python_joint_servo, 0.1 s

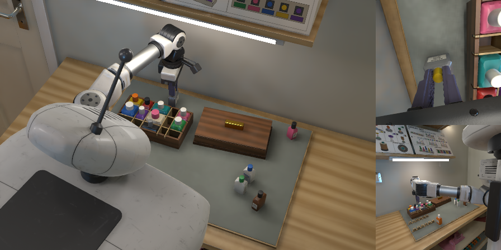R joints -57 96 91 67 84 91 64, 828 249 75, 0 0 -100, -96 -27 0, 14. Torso joints 619. Base. Camera -230 -414 1303, 58 33 -75, 51 -86 1
arm.servo_j([-0.986, 1.674, 1.589, 1.166, 1.467, 1.590, 1.122])
arm.gripper.move(0.014)
torso.move(0.619)
base.move(0.000, 0.000, 0.000)

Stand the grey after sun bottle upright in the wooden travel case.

arm.servo_j([-0.997, 1.701, 1.573, 1.174, 1.449, 1.614, 1.096])
arm.gripper.move(0.000)
